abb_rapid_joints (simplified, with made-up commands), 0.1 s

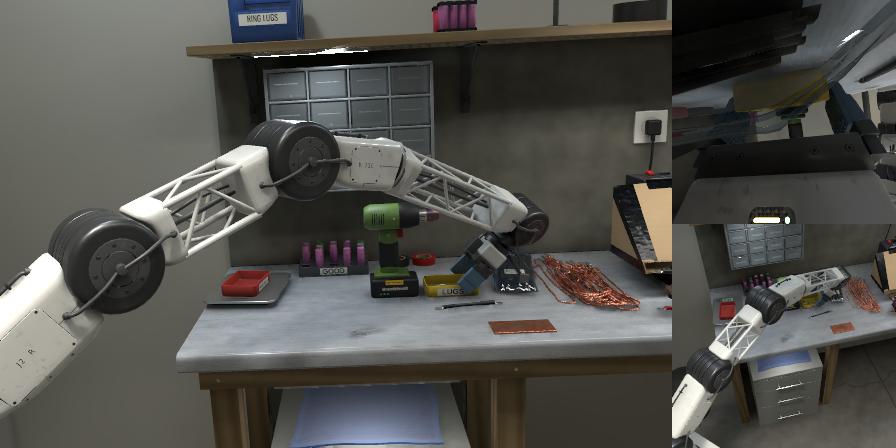R joints 9 54 9 50 26 104 34, 1102 -91 32, -50 50 -71, -71 -70 0, 94. Camera -94 -948 504, 67 71 -22, 72 -69 -5
MoveAbsJ [9.0,54.4,8.7,50.4,25.5,103.8,34.0], v10, fine, tool0;
g_MoveTo 94.0;

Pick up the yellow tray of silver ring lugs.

MoveAbsJ [8.9,54.2,8.8,50.8,25.5,103.4,33.9], v30, fine, tool0;
